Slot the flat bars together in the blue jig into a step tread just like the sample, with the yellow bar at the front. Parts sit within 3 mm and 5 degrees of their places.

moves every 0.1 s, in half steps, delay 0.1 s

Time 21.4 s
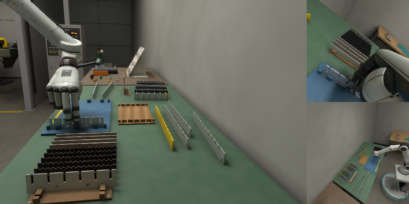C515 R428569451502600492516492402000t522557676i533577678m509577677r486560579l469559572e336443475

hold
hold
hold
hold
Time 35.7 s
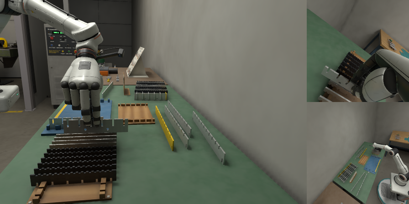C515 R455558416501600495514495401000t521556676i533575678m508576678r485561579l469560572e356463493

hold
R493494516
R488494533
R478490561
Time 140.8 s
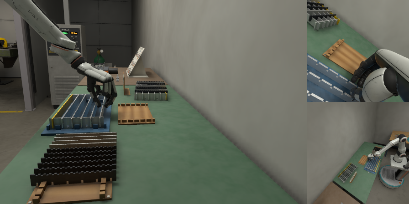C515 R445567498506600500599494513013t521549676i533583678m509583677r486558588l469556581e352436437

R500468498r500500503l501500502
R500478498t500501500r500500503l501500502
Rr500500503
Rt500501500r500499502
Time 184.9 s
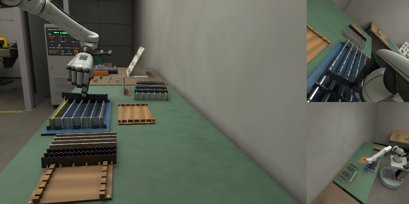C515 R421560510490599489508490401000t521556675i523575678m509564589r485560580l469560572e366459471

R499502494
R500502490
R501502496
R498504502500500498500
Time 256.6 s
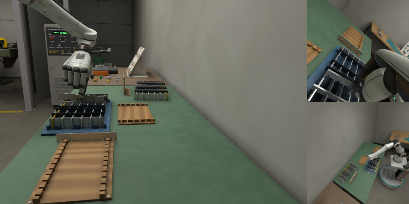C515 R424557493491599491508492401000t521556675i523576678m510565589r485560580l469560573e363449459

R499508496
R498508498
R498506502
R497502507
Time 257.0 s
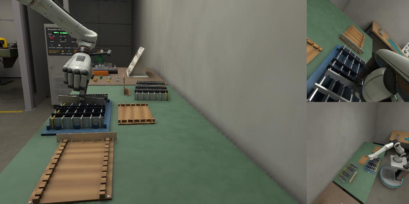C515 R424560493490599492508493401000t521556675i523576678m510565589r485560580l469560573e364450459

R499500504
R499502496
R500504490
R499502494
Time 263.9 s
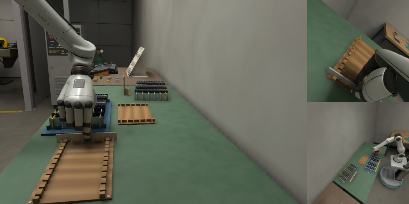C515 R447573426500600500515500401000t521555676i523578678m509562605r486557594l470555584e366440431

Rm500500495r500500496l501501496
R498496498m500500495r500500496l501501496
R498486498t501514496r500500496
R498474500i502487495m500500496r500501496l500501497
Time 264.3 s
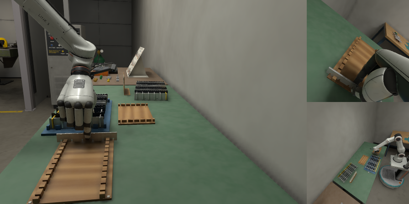C515 R447573426500600500515500401000t522556675i524576677m509562599r486557588l470556579e365440431

R495458507m500500496r499501496l500501497
R491448516
R480448538498502502500m500500496r499501496l500501497
R470458560497504505500
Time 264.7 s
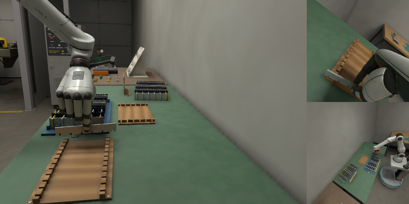C515 R446565428500600500515500401000t521557676i524576678m509562594r486558583l470558575e360437430

R461466580495506505500t502514495m500501497r500502497l500501498
R457470589495506507500
R455474591495506507500m500502498r500502499l500501499
R457476589495504507500
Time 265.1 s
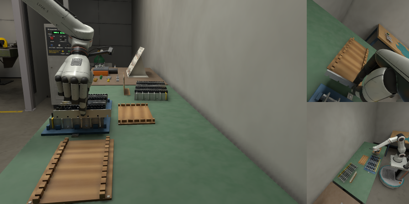C515 R439557444498600496512497401000t521557676i524576678m509563590r486559580l469559573e357437434

R460482582495504509500
R463488576497504509500
R470504560499504506500
R479516542499502504500
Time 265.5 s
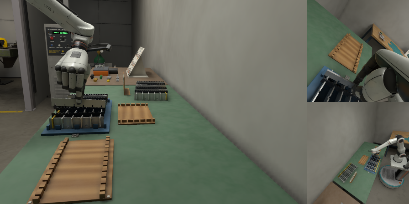C515 R431553462493599492508493401000t521557676i524576678m509564589r486560580l469560572e358439442

R488522522
R495518507
R498510498
hold
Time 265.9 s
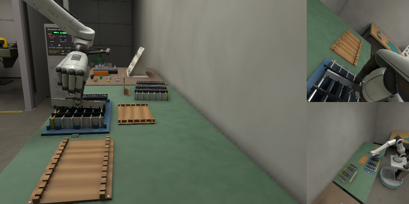C515 R428557468492599491508491401000t521557676i524576678m509564589r486560580l469560572e360442446

hold
hold
R499500496502502502500
R499502496505504503500
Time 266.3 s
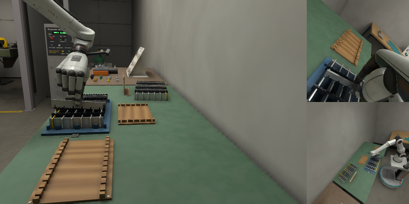C515 R427557468491599491508492401000t521557676i524576678m509564589r486560580l469560572e360442446

R499504496505504503500
R499508496
R500510498
R498506502
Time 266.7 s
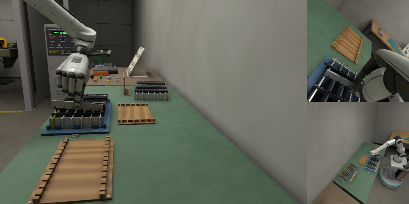C515 R427559468489599494505495400000t521557676i524576678m509564589r486560580l469560572e361442446

R497502507
R497502507
R500502498
R501502492
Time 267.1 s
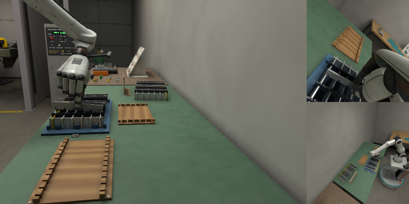C515 R427560469489599494506494400000t521557676i524577678m509564589r486560580l469560572e362443447

R501502492
R498504498
R496504503500500498500
R498504498501500496500
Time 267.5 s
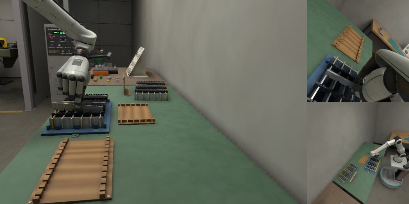C515 R427561468489599494505494400000t521557676i524576678m509564589r486560580l469560572e362443447

R501504492501500496500
R499504496501500496500
R498504502501500494500
R498504502501500494500
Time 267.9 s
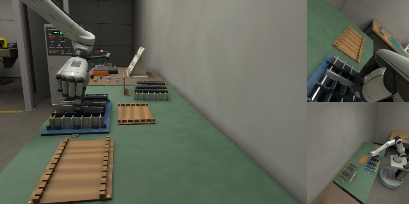C515 R428563468493600494505495400000t521557676i524577678m509564589r486560580l469560572e362442447

R498506498501500494500
R501508496501500494500
R504506497
R506504499t503514495r500501499
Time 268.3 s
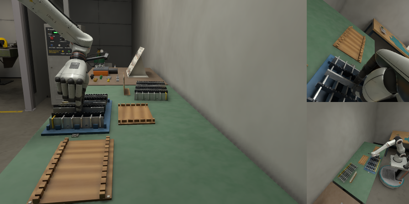C515 R428564468497600495505495400000t521557676i524577678m509564589r486560580l469560572e361442447

R500504498502500498500
R495504497
R495504497502500498500
R500508498500500498500
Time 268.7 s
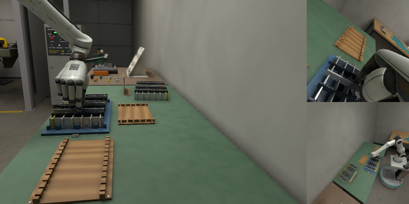C515 R428565469499600495505495400000t521557676i524577678m509564589r486561579l469560572e361442447

R500506498500500498500
hold
hold
R500502498t503512496i502488496
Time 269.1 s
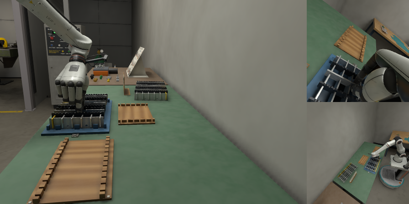C515 R428567469500600495505495400000t521557676i524577678m509564589r486561579l469560572e361442447

Rt501505498i500495498
Rt500499500i500501500
Rt500499500i500501500
Rt500499500i500502500
Rt501498500i500502500
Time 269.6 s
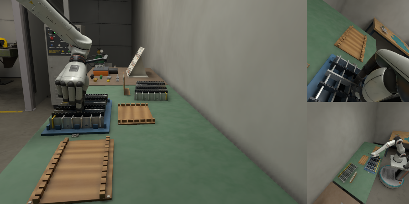C515 R428567469500600495505495400000t521555676i524578678m509564589r486561579l469560572e361442448

Rt501497500i500503500
hold
R497488496t500498500i499502500m500498504r500498503l501498503
R498472498t500498500m500497505r500498506l501498505
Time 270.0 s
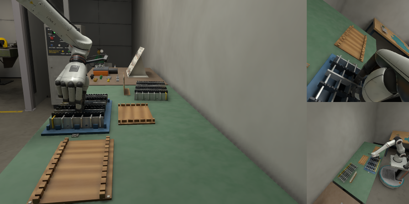C515 R428567469499600495505495400000t522553676i524581678m509564589r486561579l469560572e362443448

R498452502i499501500m500499504r500498505l500498504
R499436508t500496500i499504500m500500509r500498509l501498507
R500420520t500491500i499509500m500500509
R498412535t500486501i499514500r500499506l501499506
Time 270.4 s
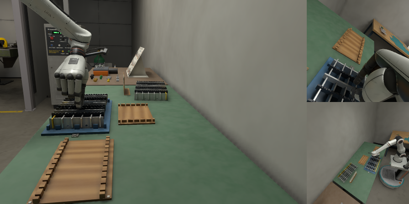C515 R428558470500600496505496400001t522550676i523583678m509562596r486558586l469557578e358440445

R495412554t500487501i499513501m500500503r500500503
R493416566i499508500m500500503l500500502
R495434566t500496500r500500501
R496448560
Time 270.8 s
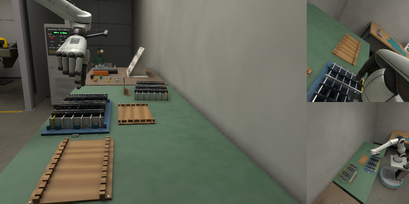C515 R428539480500600495505495400023t521536677i522598678m509561604r486557593l470556584e355439445

R498464545
R497480527
R498492511
hold
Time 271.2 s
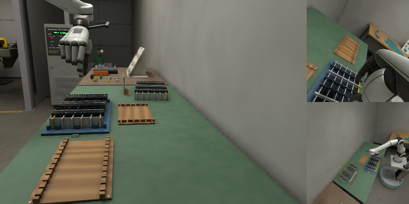C515 R427531490500600495504495400024t521534677i521598678m509562605r486557593l470556584e357442450

hold
hold
R500498498
hold
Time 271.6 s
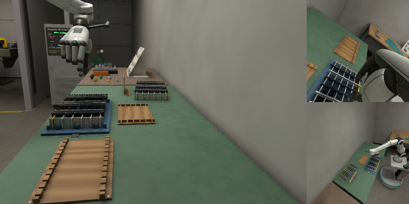C515 R427531491500600495505495400024t521534677i521598678m509562605r486557593l470556584e357442450

hold
hold
hold
hold
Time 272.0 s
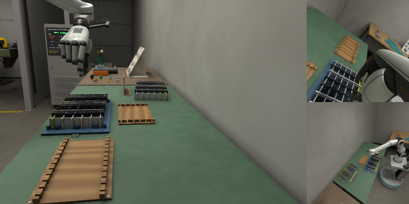C515 R427531491500600495505495400024t521534677i521598678m509562605r486557593l470556584e357442450

done
